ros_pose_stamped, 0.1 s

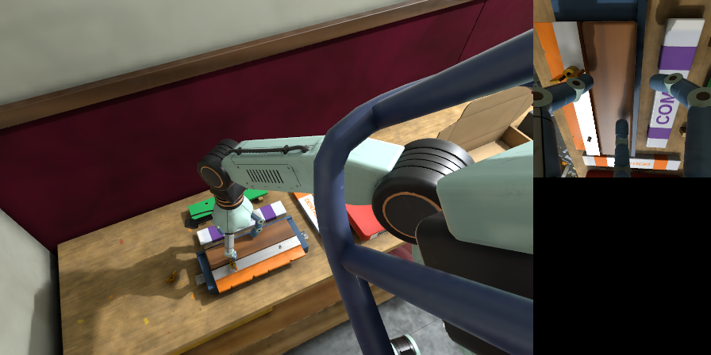R 406 341 69, -6 2 -100, 91 -41 -7, 72, tips 0 -45 146, 38 22 146, -38 22 146. Base. Camera 2 374 783, 61 -18 -77, -31 -95 -3
pose: {position: {x: 0.4056, y: 0.3409, z: 0.0690}, orientation: {x: -0.841, y: -0.540, z: 0.020, w: 0.027}}
gripper: {position: 0.0719}
thumb: {thumb_x: 0.0000, thumb_y: -0.0448, thumb_z: 0.1463}
index: {index_x: 0.0378, index_y: 0.0215, index_z: 0.1463}
middle: {middle_x: -0.0379, middle_y: 0.0216, middle_z: 0.1465}
base: {forward: 0.0000, left: 0.0000, turn_left: 0.000}

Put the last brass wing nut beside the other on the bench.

pose: {position: {x: 0.3983, y: 0.3592, z: 0.0688}, orientation: {x: -0.841, y: -0.541, z: 0.019, w: 0.026}}
thumb: {thumb_x: 0.0000, thumb_y: -0.0444, thumb_z: 0.1462}
index: {index_x: 0.0377, index_y: 0.0214, index_z: 0.1464}
middle: {middle_x: -0.0378, middle_y: 0.0215, middle_z: 0.1465}
